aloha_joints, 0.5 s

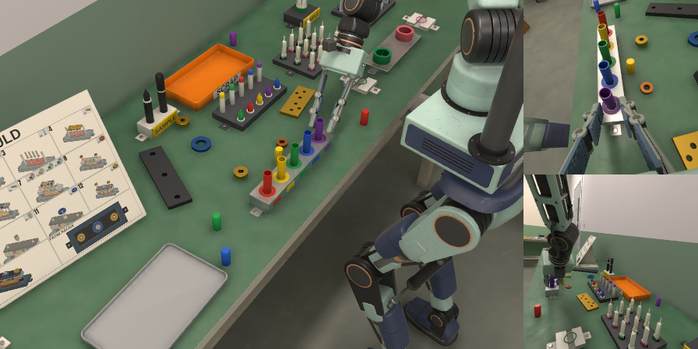R joints 46 50 47 135 10 24 -121, 306 165 67, -18 64 -75, 96 27 0, 30. Torso joints 373. Base. Camera -388 1126 1051, 48 -52 -70, -73 -68 1
[0.795, 0.865, 0.823, 2.358, 0.178, 0.418, -2.110, 0.22, 0.373, 0.000, 0.000, 0.000]

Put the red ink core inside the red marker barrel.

[0.799, 0.631, 0.844, 2.332, 0.278, 0.539, -1.986, 0.18, 0.373, 0.000, 0.000, 0.000]
